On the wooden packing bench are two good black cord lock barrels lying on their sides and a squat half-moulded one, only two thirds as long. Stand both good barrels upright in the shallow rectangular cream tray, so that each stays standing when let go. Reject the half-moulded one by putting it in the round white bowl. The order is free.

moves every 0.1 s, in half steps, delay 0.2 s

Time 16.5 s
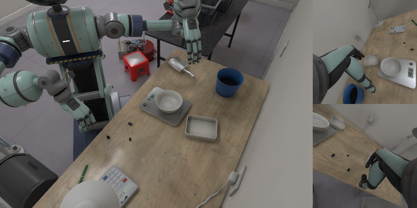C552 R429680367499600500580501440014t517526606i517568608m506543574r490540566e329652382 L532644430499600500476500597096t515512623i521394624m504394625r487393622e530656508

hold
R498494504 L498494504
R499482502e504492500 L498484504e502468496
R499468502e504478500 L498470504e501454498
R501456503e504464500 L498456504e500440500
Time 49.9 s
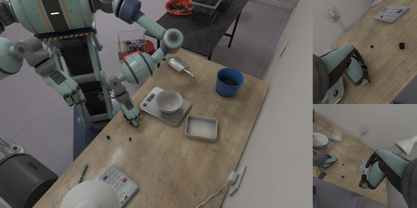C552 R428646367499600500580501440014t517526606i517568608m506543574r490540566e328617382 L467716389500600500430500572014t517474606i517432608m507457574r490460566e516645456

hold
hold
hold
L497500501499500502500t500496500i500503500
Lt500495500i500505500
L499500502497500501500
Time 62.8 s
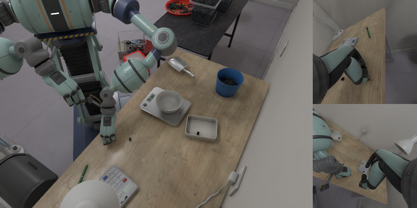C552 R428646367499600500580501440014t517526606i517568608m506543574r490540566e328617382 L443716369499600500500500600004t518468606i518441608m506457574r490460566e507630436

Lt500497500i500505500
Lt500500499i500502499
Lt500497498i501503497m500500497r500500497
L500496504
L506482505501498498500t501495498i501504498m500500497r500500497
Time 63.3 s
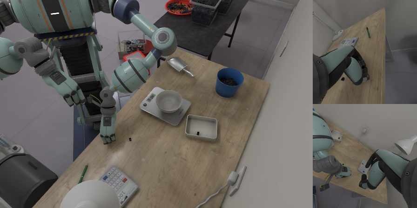C552 R428646367499600500580501440014t517526606i517568608m506543574r490540566e328617382 L443716369499600500500500600001t518467607i519445609m506457574r490460566e507630436

L520464505501496498500m500500497r500500497
L551454509500486500500m500500497r500500497e521470517
L586454515500478500500m500500497e537466538
L611464518500472500500m500500497r500500497e542476551
L622472519500468500500e538482554
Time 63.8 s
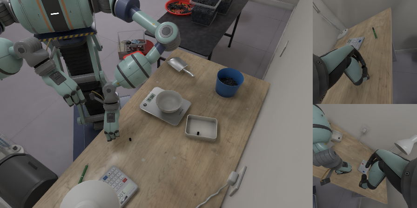C552 R428646367500600500580501440014t517526606i517568608m506543574r490540566e328617382 L451709370500600500493500600000t518466606i519445608m506457569r490460561e511626439

L627480517500466500500m500499497r500499498e533482551
L627484517500466500500
L626490519501466498500
L626492519501466498500r500499499
L629496518501466498500e512496530
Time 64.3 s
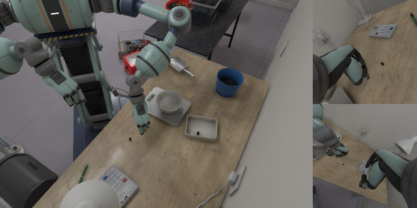C552 R428646367499600500580501440014t517526606i517568608m506543574r490540566e328617382 L483703373499600500464500593000t518466606i519445608m506456565r490459558e523620457

L627498517500468500500e507496521
L627500517500466500500e505498513
L625502518501466498500e501502503
L625506518501466498500e498506495
L625508518498468499500e497508492
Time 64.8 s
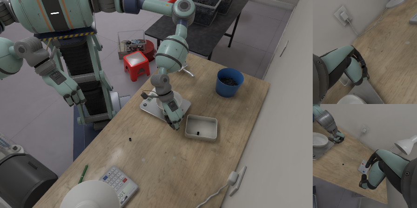C552 R428646367499600500580501440014t517526606i517568608m506543574r490540566e328617382 L518703377500600500437499578000t518466606i519445608m506456565r490458557e528618470

L614516517498470499500e493514477
L597522516501474498500e490516466
L559522511501484498500e489514463
R499498502 L523522507
L503514504
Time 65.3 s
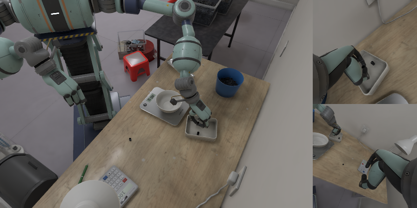C552 R428646367499600500580501440014t517526606i517568608m506543574r490540566e328617382 L547707380500600501419499558000t518466606i519445608m506456565r490458557e528620473

hold
L498498504
hold
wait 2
L496500503500498500500
L497504501
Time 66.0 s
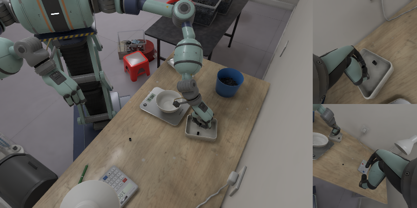C552 R428646367499600500580501440014t517526606i517568608m506543574r490540566e328617382 L549709380500600501418500558000t518466606i519445608m506456565r490458557e528621472

L497508501497498501500
L497508501
L497508501500500500500
L497508501
L498508504
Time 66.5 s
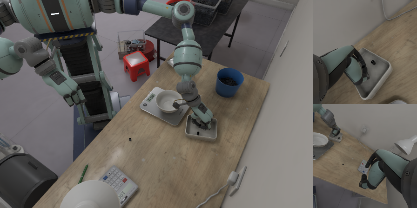C552 R428646367499600500580501440014t517526606i517568608m506543574r490540566e328617382 L548711380500600500418500557000t518466606i519445608m506456565r490458557e528622471

L498508504
L498508504
L498508504
L500508504
L498508504t500497499i500505497
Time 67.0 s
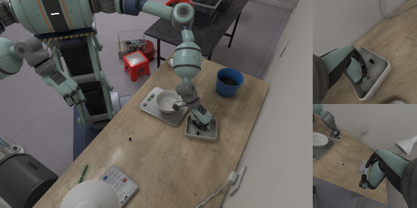C552 R428646367499600500580501440014t517526606i517568608m506543574r490540566e328617382 L548714380500600500418500557000t518466606i519445608m506456565r490458557e527623469

L498506504
L498506504
L498498504
hold
hold
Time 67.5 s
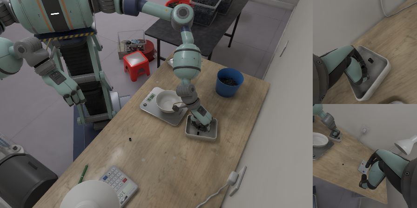C552 R428646367500600500580501440014t517526606i517568608m506543574r490540566e328617382 L548716380500600500418500557001t518466606i519445608m506456564r490458557e527624469

hold
R498498504
hold
Lt500497499i501504498
L500498504t500499499i500501499
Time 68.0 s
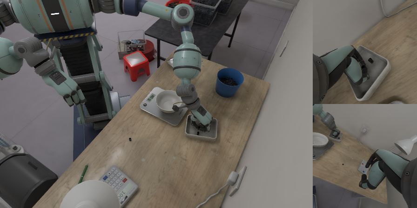C552 R428646367499600500580501440014t517526606i517568608m506543574r490540566e328617382 L548715379500600500418500557001t518466607i519445608m506456564r490458557e527624469

Lt500501500i500499500
hold
Lt500502500i500499500
Li500499500
Lt500503500i499497500
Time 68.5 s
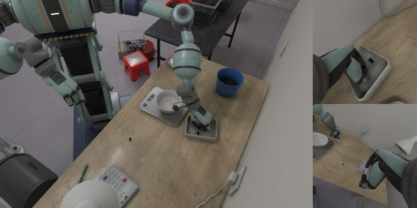C552 R428646367499600500580501440014t517526606i517568608m506543574r490540566e328617382 L548715380500600500418500557002t518467607i519444608m506456564r490458557e527624469

Lt500506501i499492500m500500502r500501502
Lt500505500i499492500m500501505r500501505
Lt500502500m500501507r500501505
L498496504m500500506r500501506
L498486504t500499500m500500505
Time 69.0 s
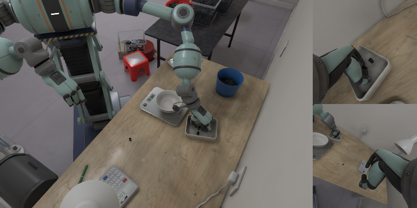C552 R428646367499600500580501440014t517526606i517568608m506543574r490540566e328617382 L548715380500600500418500557012t518473607i518436608m506456568r490459560e527624469

L496474503r500500503
L490454502500508500500
L479440498500518500500r500500501
L458444495500534500500
L439458493500550500500
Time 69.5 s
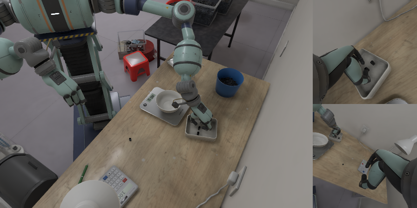C552 R428646367499600500580501440014t517526606i517568608m506543574r490540566e328617382 L547708379500600500420500560011t518472607i517434608m506457574r490459565e528622471

L428472492500558500500
L426480488500560500500e497490483
L426486488499560502500e496488476
L426488488499562502500
L425492490500562500500
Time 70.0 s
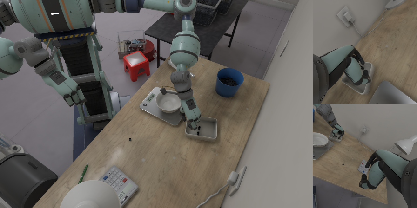C552 R428646367499600500580501440014t517526606i517568608m506543574r490540566e328617382 L530700376500600500456500590011t518472607i517434608m506457574r490460566e530618477

L423492489500562500500
L425496490500562500500
L425498490499562502500
L423500489499562502500
L423502489500560500500
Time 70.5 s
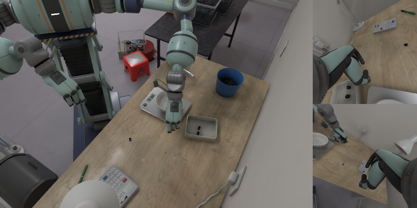C552 R428646367499600500580501440014t517526606i517568608m506543574r490540566e328617382 L511698373500600500511500599011t518472607i517434608m506457574r490460566e529615475

L422504491500562500500
L424506492500562500500e475528432
L424508492498562499500e470532428
L423510489498562499500e465536425
L424518492500562500500e458544422
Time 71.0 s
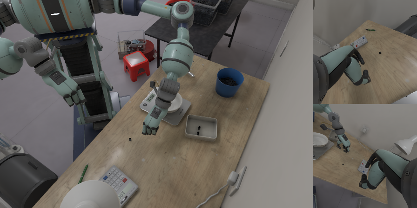C552 R428646367499600500580501440014t517526606i517568608m506543574r490540566e328617382 L491700370500600500562500578011t518472607i517434608m506457574r490460566e526619465

L427524491500560500500e452542417
L433534492500554500500
L444544495500546500500
L463540498498528499500
L486532502498512499500
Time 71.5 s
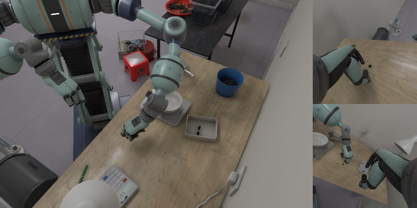C552 R428646367499600500580501440014t517526606i517568608m506543574r490540566e328617382 L472707367500600501593500536011t518472607i517434608m506457574r490460566e518627449

L498516504
hold
hold
hold
L498500504t500502500i500498500
L496502503
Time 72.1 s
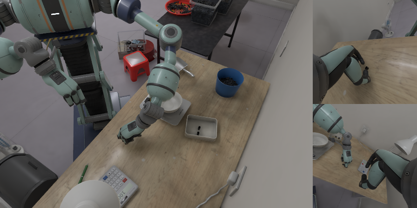C552 R428646367499600500580501440014t517526606i517568608m506543574r490540566e328617382 L469713366500600500596500527011t518472607i517434608m506457574r490460566e514632445

L494504504
L496506503500498500500
L498508504
L498508504
L498508504
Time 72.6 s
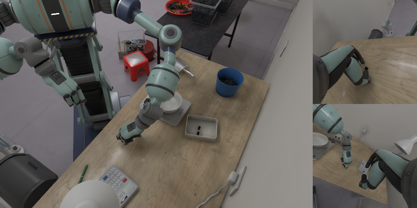C552 R428646367499600500580501440014t517526606i517568608m506543574r490540566e328617382 L468714366500600500596500528014t518474607i517433608m506457574r490460566e513633444

L500508504
L500506504
L498506504
L499506502
L501506503
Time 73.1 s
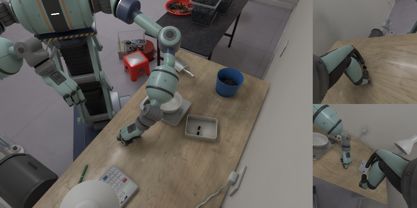C552 R428646367499600500580501440014t517526606i517568608m506543574r490540566e328617382 L468717366500600500596500528014t518474607i517433608m506457574r490460566e513634444

L500506504
L498496504t499500500
R499500502
L500498504
hold
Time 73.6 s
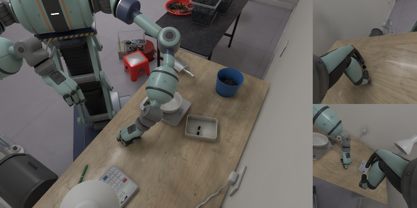C552 R428646367500600500580501440014t517526606i517568608m506543574r490540566e328617382 L468718366500600500596500528014t518474606i518433608m506457574r490460566e512635444

hold
L498498504
Lt501498500i500502500
L498498504t500495500i500505500
Li500505500
L499498506499500497500t500496500i500505500
